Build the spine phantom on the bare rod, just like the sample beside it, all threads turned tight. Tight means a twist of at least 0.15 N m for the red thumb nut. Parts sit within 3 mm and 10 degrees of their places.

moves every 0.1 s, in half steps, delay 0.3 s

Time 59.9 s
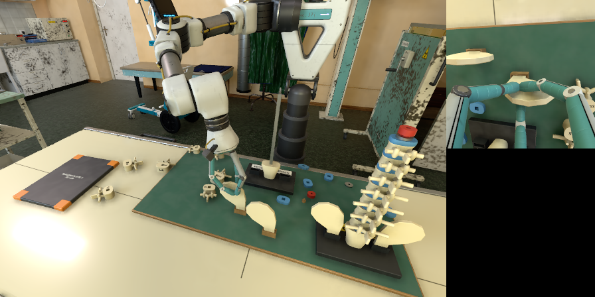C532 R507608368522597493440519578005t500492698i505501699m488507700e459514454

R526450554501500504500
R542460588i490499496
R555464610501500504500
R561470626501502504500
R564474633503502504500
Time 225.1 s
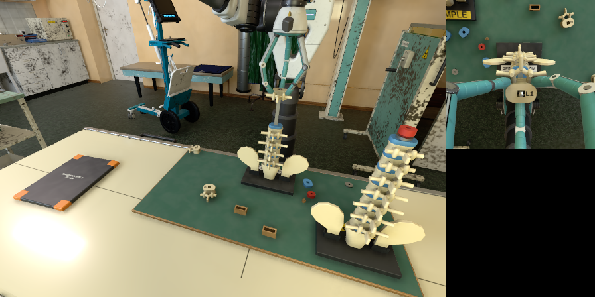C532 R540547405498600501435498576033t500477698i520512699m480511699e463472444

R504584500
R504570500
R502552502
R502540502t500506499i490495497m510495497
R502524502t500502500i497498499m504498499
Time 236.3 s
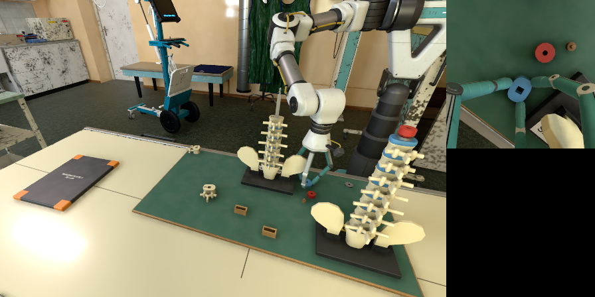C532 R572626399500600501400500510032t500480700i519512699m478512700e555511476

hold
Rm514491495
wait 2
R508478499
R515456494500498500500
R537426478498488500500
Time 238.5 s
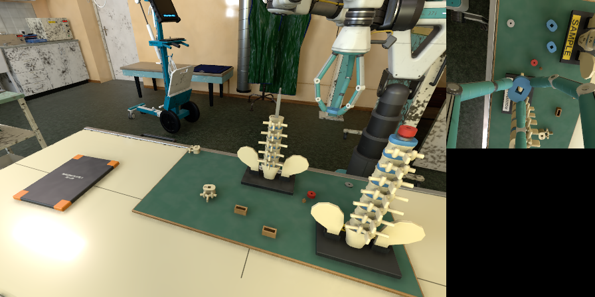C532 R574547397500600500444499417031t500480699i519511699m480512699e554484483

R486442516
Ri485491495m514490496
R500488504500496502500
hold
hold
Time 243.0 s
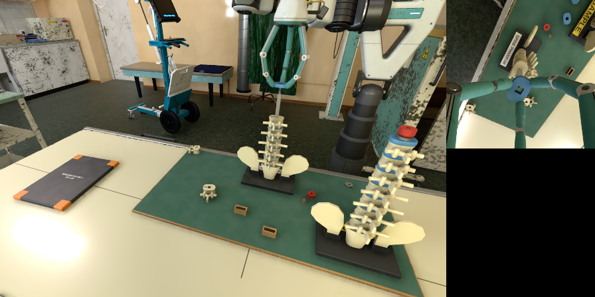C532 R540542405498600499463498407031t500480699i519511699m479511699e523485492

R502530500
R502520500
hold
hold
hold
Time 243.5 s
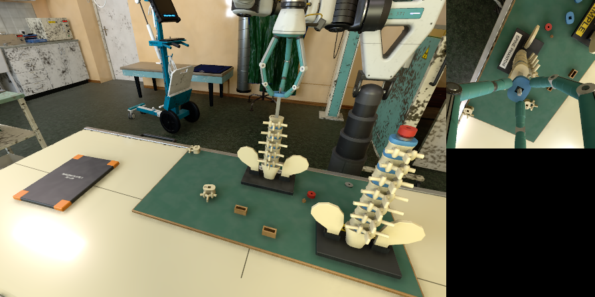C532 R540548405498600499463498407031t500480699i519511699m479511699e522487492

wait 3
R502498502
hold
hold
R502524502
R502548502
R502568502e497518510
R502570502e497518508
R502560502e497516508
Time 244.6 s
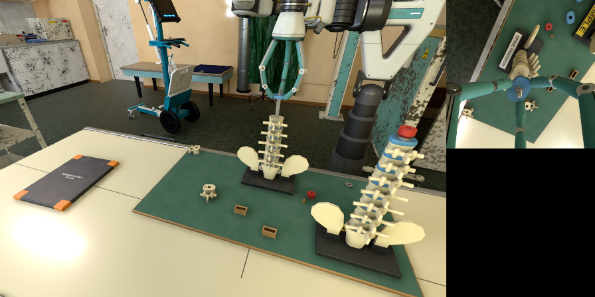C532 R540551406498600499463498407031t500480699i519511699m480511699e522488492

R502546502t500508498i490493497m510493497e497516508
R502528502t500503499i496498499m503497499e500508504
Rt500499500i501500500m499500500
Rt500499500i501501500m499501500
Rt500498500i501501500m498501500
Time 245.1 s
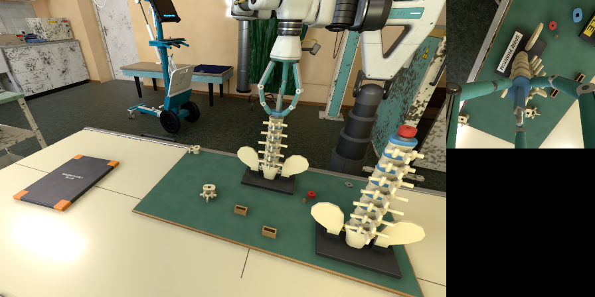C532 R540564406498600499463499407032t500479699i520511699m479512699e522491493

Rt500498500i501501500m498501500
Rt500494500i504502500m495502500
Rt500494500i504503500m497502500
Ri503502500
hold
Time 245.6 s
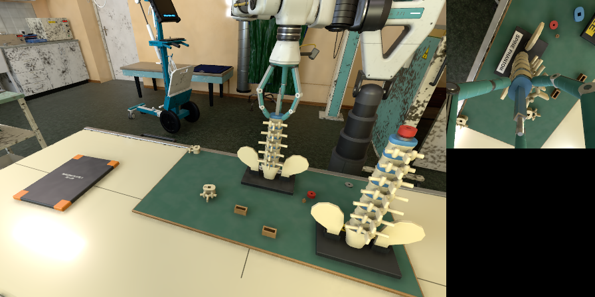C532 R540564406498600499463498407039t500475699i523513699m476513700e522491493

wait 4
R492480503500504500500
R475464505500510500500
R436464510500530500500
R402482514500550500500t500501500i498499500m502499500
R381516516500570500500t500501500i499500500m501500500
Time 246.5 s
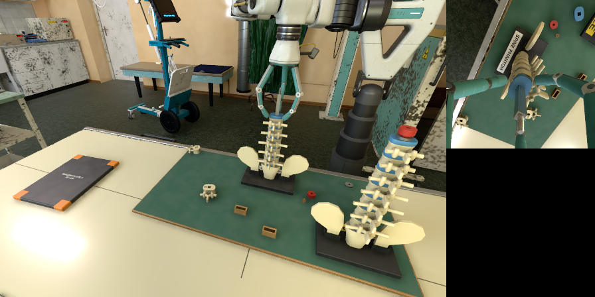C532 R538562406498600499462499408046t500471699i525515699m474515700e522490494

R381546516498580500500t500500501
R394576511498584500500t500499500
R408594507498586500500i501500500
R422608498500586500500
R433616490500586500500e502530470
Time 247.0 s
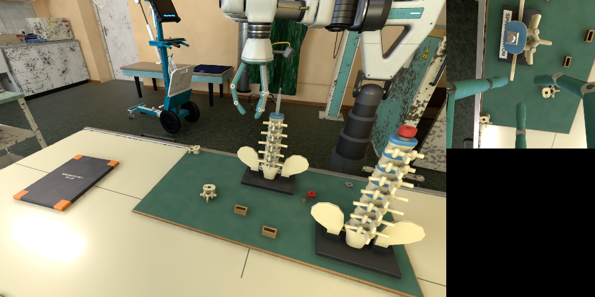C532 R517566408499600500425499433044t500471700i524515699m476515700e521493498

R440620481500586500500e504532452
R445620471498588502500e507534442
R444616461498588502500
R445610453498588502500
R441596440500586502500
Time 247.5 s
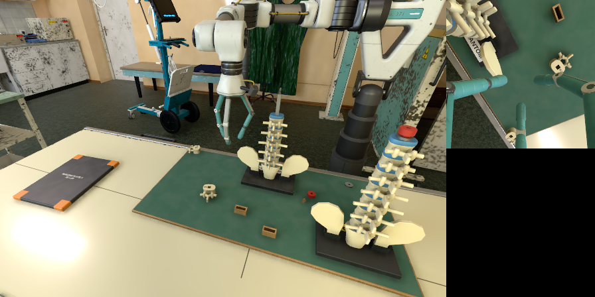C532 R503590406500600501401500488045t500471699i525514699m476515700e522499491

R440580430500582502500
R446558433500568502500
R456538444498552502500
R474518465498532502500
hold
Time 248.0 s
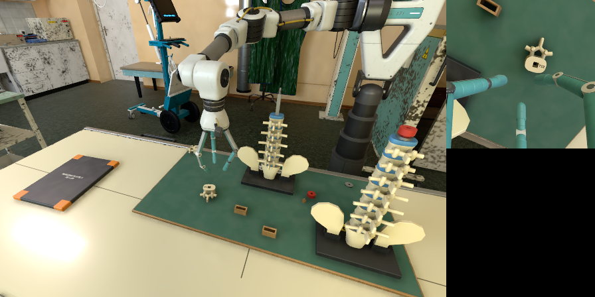C532 R489610393501600501412500548045t500471699i525514699m476515700e527509470

hold
hold
hold
hold
hold
hold
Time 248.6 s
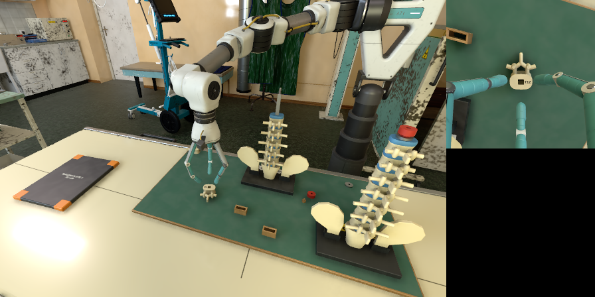C532 R486612389500600500418500557045t500471699i525514699m476515700e531513463

R506494503
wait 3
R504518502
R502538502
R504550502
R502548502
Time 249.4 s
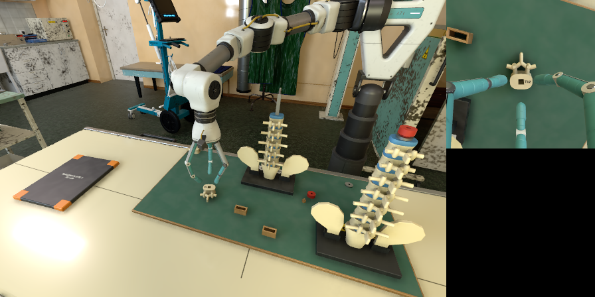C532 R487613389500600500418500557045t500471699i525514699m476515700e531513463

R504540502
R503534504
R503522504
hold
hold
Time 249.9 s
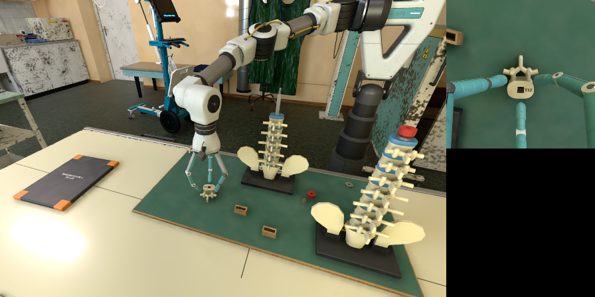C532 R486622389500600501418500557045t500471699i525514699m476515700e534520459

R506498503t500503500i498499500m502498500
Rt500505500i496498500m504497500
Rm504497500
Rt500505500i496497500m504497500
Rt500505500i496497500m504497500
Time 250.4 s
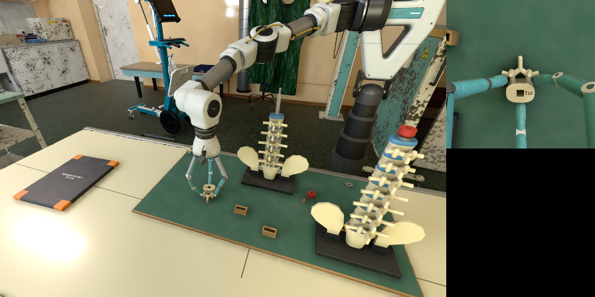C532 R486624389500600500418500557040t500473699i523514699m477513700e535521459

Rt500500501i496497500m501500500
Rt500503499i495497498m505497498
Rt500508497i490494496m511494496
Rt500510497i488493496m513493496
hold
hold
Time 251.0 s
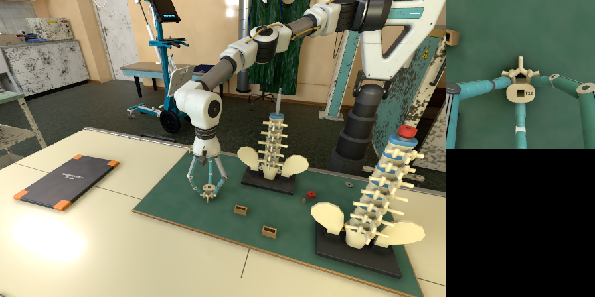C532 R486624389500600500418500557034t500476700i520512700m480511699e535521459

R505470505500502500500t500507498i491495497m509494497
R507444505500504500500
R520406515500508500500
R539380525500512500500
R556360537500512500500
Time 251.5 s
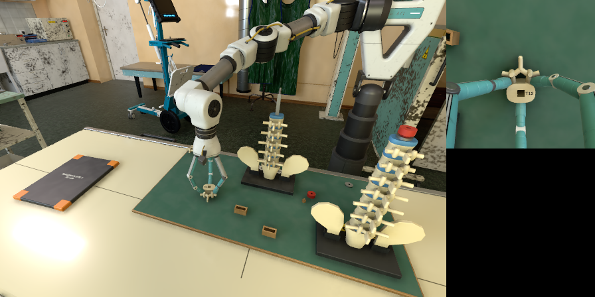C532 R486621389500600501418500557032t500478699i520511699m481511699e534519460

R565352544500510500500
R571350547500506500500t500508498i489494497m511493497e468422595
R573350549500504500500t500509497i488493496m512493496e476430584
R577352550t500510497i486493495m514492495
R578352552502504498500
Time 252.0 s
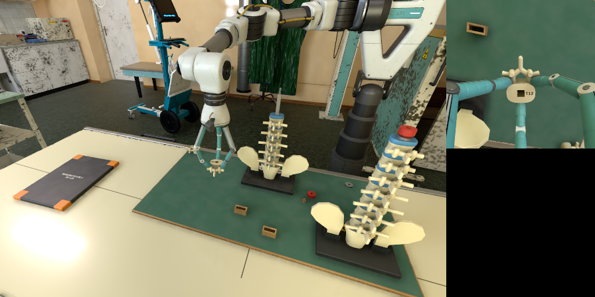C532 R496596395500600500422500563032t500478699i520511699m481511699e524502479

R578354552502504498500
R580354550502506498500i487492496
R583356548500508498500
R587360549502512500500
R593364548500516500500
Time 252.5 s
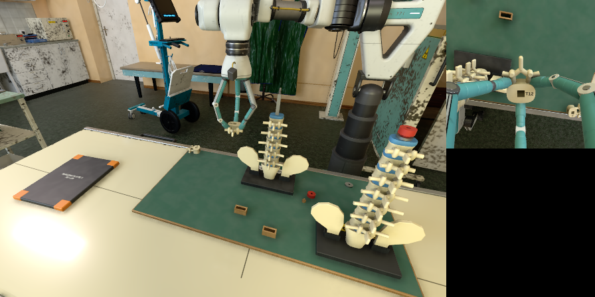C532 R511566405499600499424500565032t500478699i519512699m481511699e522491495

R595374544502520500500e503468525
R588396535500522500500
R573422525502520500500
R549454514
Rt500506498i491495497m509494497
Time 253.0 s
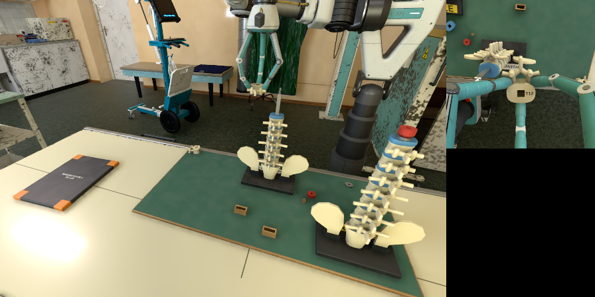C532 R528540414499600499432500573032t500478699i520511699m481511699e522485502

R510492503500502498500
hold
Rt500507499
hold
hold
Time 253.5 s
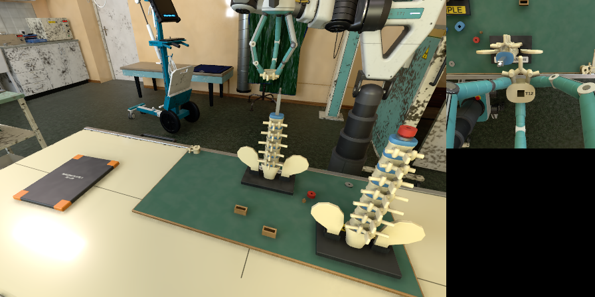C532 R534535416499600500436500577032t500477698i520511699m481511699e522483502

hold
R502498498
hold
hold
hold
hold
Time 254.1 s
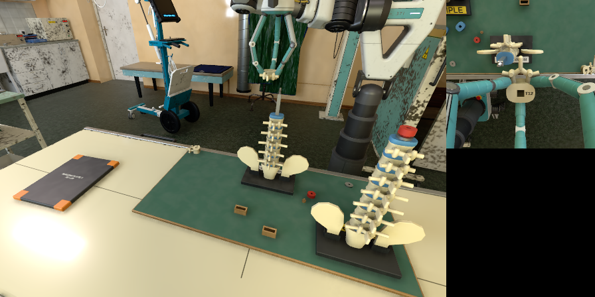C532 R534535416499600500436500577032t500477699i520511699m481511699e522484501

R514500486
R524504469498500502500
R534506452
R537508448498498502500
R529510457
R522514470
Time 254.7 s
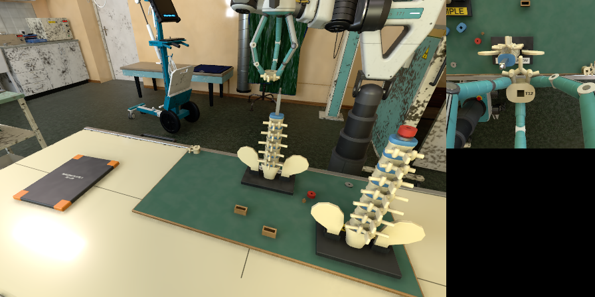C532 R535536413499600499436500577032t500477699i520511699m481511699e522483498

R512520485498500500500
R507524495
R504528500
R504532502
R504532502
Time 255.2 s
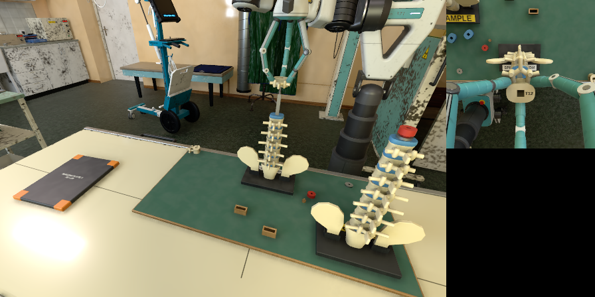C532 R540539405499600499435500576032t500477699i520511699m481511699e523483492

R502530502
R502520502
hold
hold
hold
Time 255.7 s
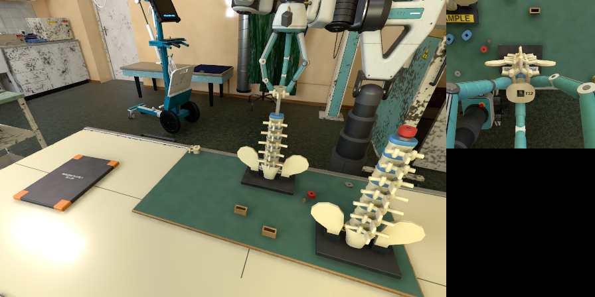C532 R540546405499600498435501576032t500477699i520511699m481511699e522485493

R504496500
hold
R504508500
R504530500
R504550502e497514510
R502558502e497516508
R502554502e497514508
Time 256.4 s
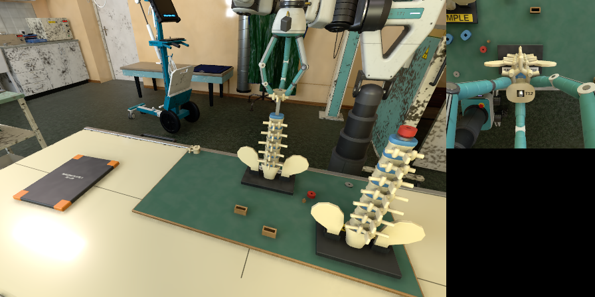C532 R540548405499600498435501576032t500477699i520511699m481511699e522486493

R504544502
R504530502t500504499i495498499m505497499
R504518502t500501500i500500501m500500501
Rt500499500i501500500m499501500
Rt500498500i501501500m499501500
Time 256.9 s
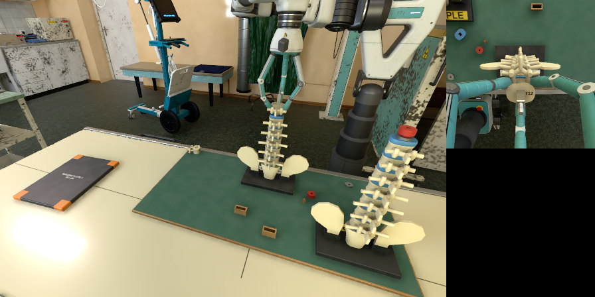C532 R540559405499600498435501576032t500477699i520511699m481511699e522488494

Rt500497500i502501499m498501499
Rt500497500m497501500
Rt500497500i502501500m497502500
Ri502501500m497502500
hold
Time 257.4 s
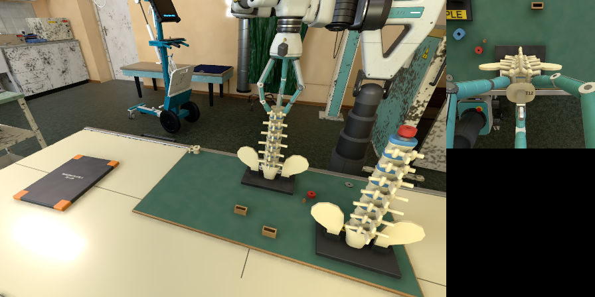C532 R540560405499600498435501576039t500474699i523513699m478512699e522488494

Rt500499500
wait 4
R504474500
R509452495500504500500
R533442474500512500500
R565454449500520498500
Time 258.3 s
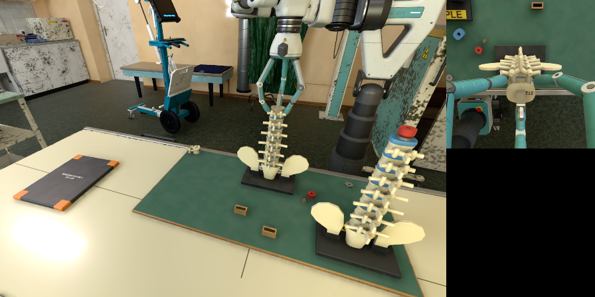C532 R540560405499600498435501576044t500471699i524514699m475514699e522488494

R588494426502524498500e519480412
R595538415502522498500
R589578418502520500500
R579602427500516500500
R568618436500512500500
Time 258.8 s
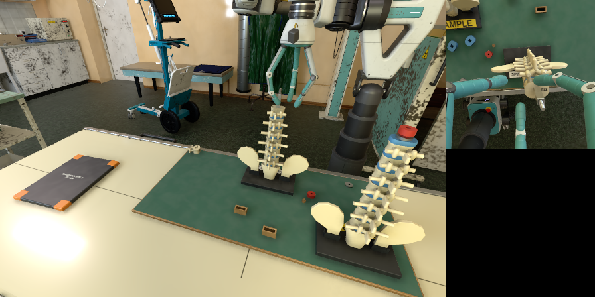C532 R549553397499600499444501583044t500471699i524514699m475514699e525484481

R564626441498510498500
R559630443498510500500e529550425
R559630445498510500500e533554426
R559630447500512500500e540558422
R559630447500512500500e543562427
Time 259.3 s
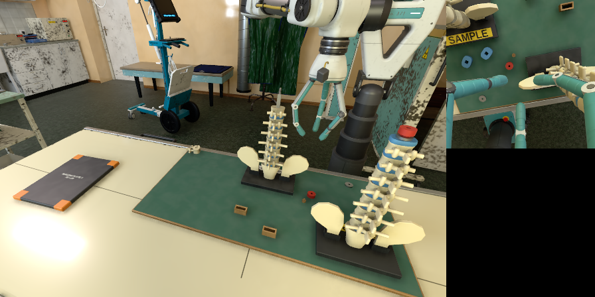C532 R564575383500600500452500588044t500471699i524514699m475514699e531492463

R561628449500512500500e549566425
R559620449498512500500e550566434
R552600458498510500500e545558447
R540574467498508500500
R527544481498506500500
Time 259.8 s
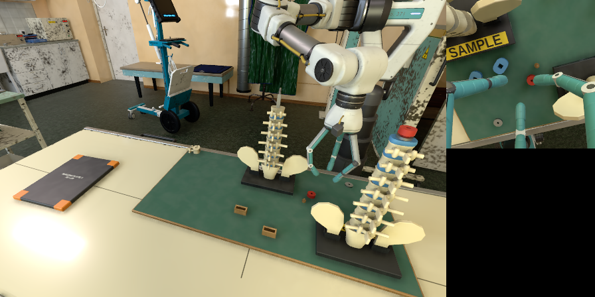C532 R575602372500600501460499591044t500471699i524514699m475514699e540503446

hold
hold
hold
hold
hold
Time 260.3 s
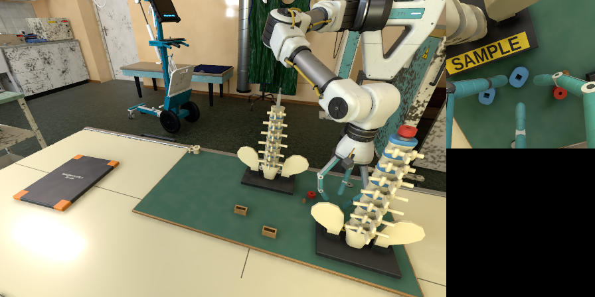C532 R582614366500600500464500593044t500471699i524514699m475514699e545509441

hold
R500496502
hold
hold
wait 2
R502520500
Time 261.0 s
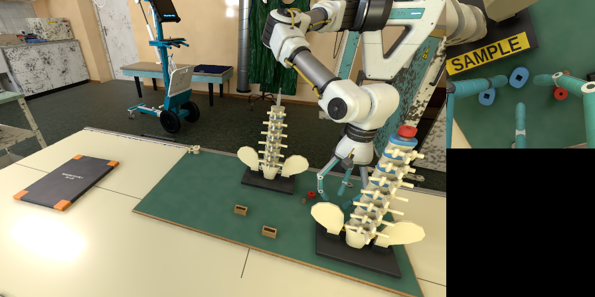C532 R581614366500600500464500593044t500471699i524514699m475514699e545509441

R502540500500502500500
R502552502
R502550500
R502542502
R502536500
R502524502
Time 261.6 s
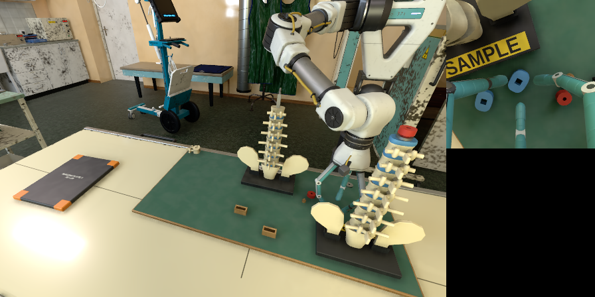C532 R581621366501600500465500594044t500471699i524514699m475514699e546513440

hold
hold
Rt500502500i498499500m502499500
Rt500505500i497498500m504498500
hold
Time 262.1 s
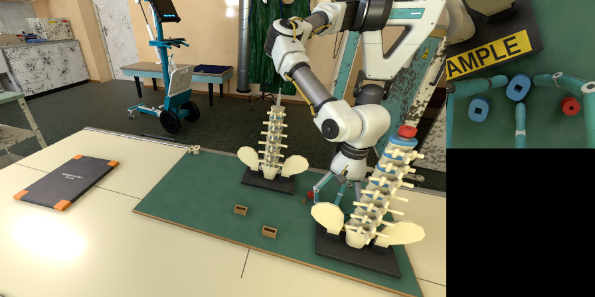C532 R581626366500600500465500594044t500471699i524514699m475514699e547516440

Rt500505500i497498500m504498500
Rt500505500i497498500m504498500
Ri497498500m504497500
Rt500499500i501500500m504497500
Rt500499500m504497500
Rt500503499i497498499m503498499
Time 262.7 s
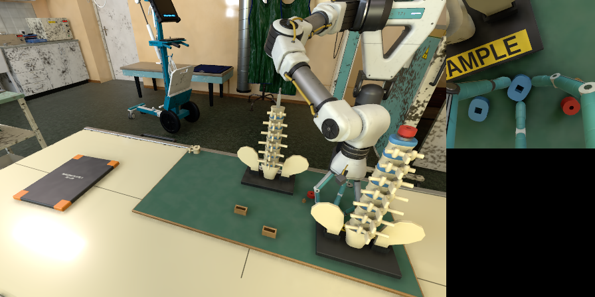C532 R581626366501600500465500594034t500478700i521512699m478513700e547516440

Rt500509498i491495498m509495497
Rt500512496i486492496m514492495
Rt500512497i486492496m515492495
Rt500511497m514491496
Ri487491496m513491496
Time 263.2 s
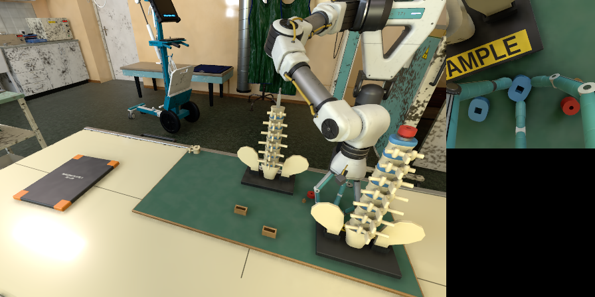C532 R581626366501600500465500594032t500480699i520512699m480512699e547516440

Rt500509498i489492497m510492497
Rt500507498i491494497m508493497
hold
hold
R500478500500498500500
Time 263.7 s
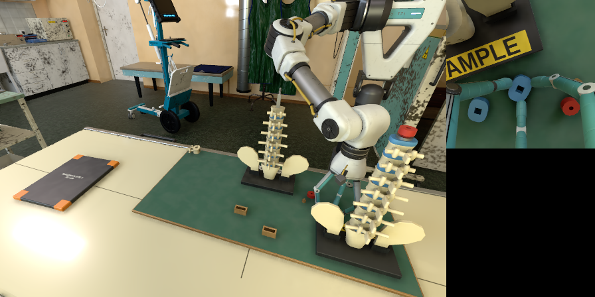C532 R581626366500600500465500594031t500480699i520512699m481512699e547516440

R496454501500492500500
R477426507500470500500
R458410515500446500500
R443398519500426500500
R435388522502416500500
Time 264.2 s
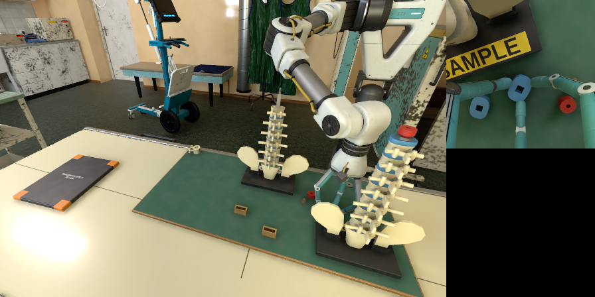C532 R580621366500600500461500592031t500479699i520512699m480512699e546513441

R435382522502412500500
R435380524502412500500t500509498i490493497m510493497e464442548
R436378526502410500500t500510497i489492496m511493496
R436376526502410500500t500511497i487491496m512492496
R438374529502410498500
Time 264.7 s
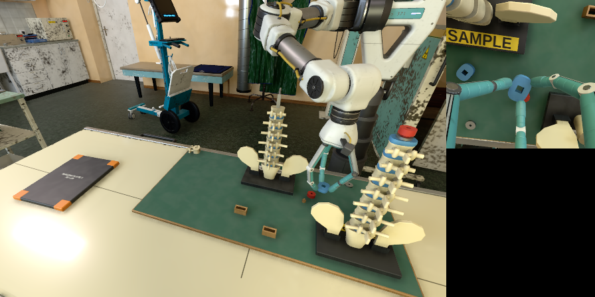C532 R567600370500600501418500557031t500479699i520512699m480512699e537502450

R440372531502410498500
R442372533502410498500
R443370535500410500500
R447370540500410500500
R448370544500410500500e483456552
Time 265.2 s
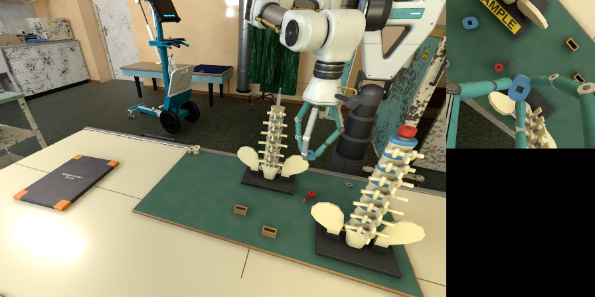C532 R554575376500600501400500499031t500479699i519511699m481512699e531492461

R453372555502410500500e485456553
R456378563502410500500
R460394578502412498500
R463412588502416498500
R471440587502428498500
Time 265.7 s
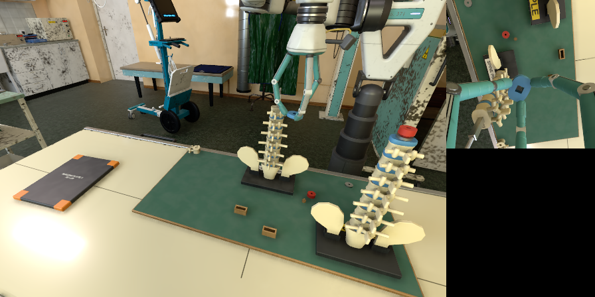C532 R543549385500600501420500440031t500479699i519511699m481512699e528483472

R481464576502442500500
R492482551502464500500
Rt500508498i492493497m507493498
hold
hold
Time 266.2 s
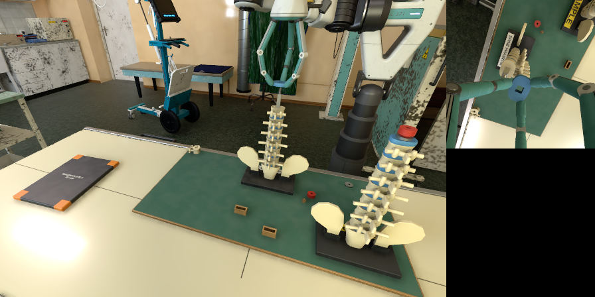C532 R537538401500600501456501410031t500479699i519511699m481512699e524482486

Rm508494498
hold
R507502507
R518508518500498502500
R523514525500498504500t500509498i491492497m509494497
